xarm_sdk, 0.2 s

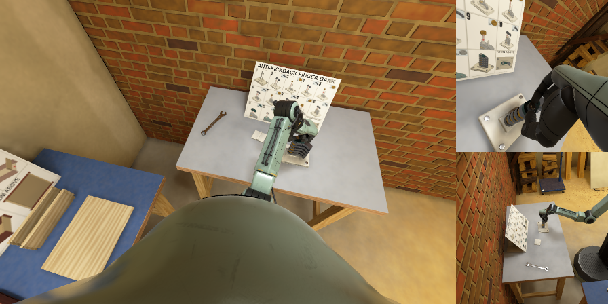R 641 -285 981, -1 0 -100, 28 -96 0, 9, tips 22 37 129, 23 76 131, 8 53 80, -13 50 70. Base. Camera 99 4 1709, 53 3 -85, 5 -100 0
arm.set_servo_cartesian([640.8, -284.6, 981.1, -179.8, 0.6, 16.2])
arm.set_gripper_position(66)
arm.move_thumb(22.3, 36.6, 128.8)
arm.move_index(23.5, 76.4, 131.1)
arm.move_middle(7.8, 52.8, 79.8)
arm.move_ring(-13.4, 50.2, 70.1)
base.move(0.0, 0.0, 0.0)

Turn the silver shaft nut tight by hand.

arm.set_servo_cartesian([642.1, -285.6, 980.9, -180.0, 0.1, 34.7])
arm.set_gripper_position(62)
arm.move_thumb(22.4, 37.0, 129.0)
arm.move_index(23.2, 76.7, 131.1)
arm.move_middle(7.8, 52.0, 86.3)
arm.move_ring(-13.4, 49.2, 77.1)
base.move(-0.1, 0.0, 0.0)
